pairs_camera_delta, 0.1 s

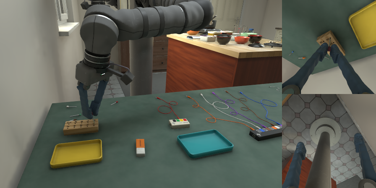R -195 -256 933, -1 92 39, -96 -11 25, 124. L -150 54 571, -23 83 51, -52 34 -79, 6. Camera 336, 1 -92 -39

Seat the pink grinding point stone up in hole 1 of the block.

R: position x=+0 y=+0 z=+0 | L: position x=-1 y=+2 z=+2 rotation rx=-0.1 ry=+0.3 rz=+0.6 grip=-2
